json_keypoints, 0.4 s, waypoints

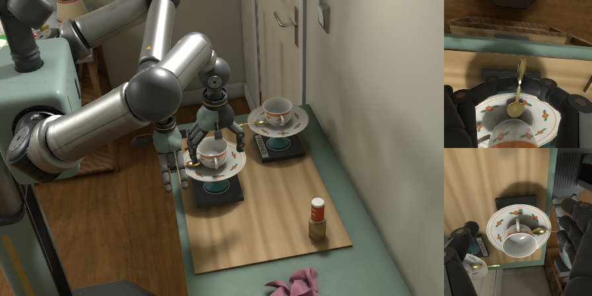R 469 -105 249, -5 6 -100, -100 1 5, 104, tips 0 -61 145, 23 60 147, 0 60 147, -23 60 146. L 349 16 124, 0 7 -100, -2 100 7, 2, tips 0 12 129, 23 -92 137, 0 -7 130, -23 -92 137. Base. Camera 350 -1281 1153, 9 79 -61, 98 -17 -8
{"right": {"points": [474.8, -112.4, 368.5, 530.7, -105.6, 245.7, 406.8, -104.5, 252.0], "thumb": [0.0, -61.3, 144.9], "index": [23.0, 60.1, 146.9], "middle": [0.0, 60.4, 146.7], "ring": [-23.0, 60.1, 146.4]}, "left": {"points": [348.5, 7.4, 243.6, 348.5, 26.5, 124.6, 349.0, 5.1, 123.1], "thumb": [0.0, 12.2, 128.9], "index": [23.0, -92.4, 136.8], "middle": [0.0, -7.1, 130.3], "ring": [-23.0, -92.4, 136.8]}, "base": [0.0, 0.0, 0.000]}

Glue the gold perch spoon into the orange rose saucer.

{"right": {"points": [474.7, -112.3, 368.6, 530.8, -105.6, 245.8, 406.5, -104.5, 252.1], "thumb": [0.0, -62.2, 145.3], "index": [23.0, 59.7, 146.8], "middle": [0.0, 61.2, 146.5], "ring": [-23.0, 60.2, 146.6]}, "left": {"points": [352.7, 7.1, 239.5, 352.6, 25.9, 120.5, 353.1, 5.4, 119.0], "thumb": [0.0, 8.8, 127.1], "index": [23.0, -92.5, 136.7], "middle": [0.0, -1.7, 127.6], "ring": [-23.0, -92.5, 136.7]}, "base": [0.0, -0.1, 0.000]}
